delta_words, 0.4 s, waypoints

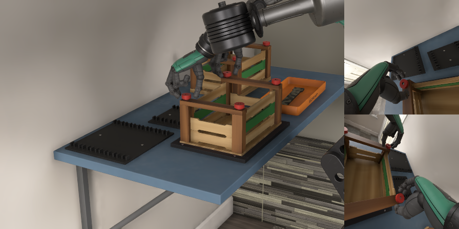R 161 511 1752, 1 100 0, -95 1 -32, 36, tips 15 21 124, 24 72 125, 7 72 125, -10 40 66, -21 39 60. L 26 508 1541, 0 100 1, 98 0 -22, 36, tips 15 -21 125, 24 -72 126, 7 -72 125, -10 -40 66, -21 -39 59. Base. Camera 667, -1 35 94, 100 3 0

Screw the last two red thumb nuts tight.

R left 1 up 1 near 1 tipnear 1 ccw 39 tipleft 1 close 1t500500500i500499500m500500500r500500499l501500499 L down 1 ccw 39 tipright 1 open 1t500500500i500500500r500500499l499500500 B500500500
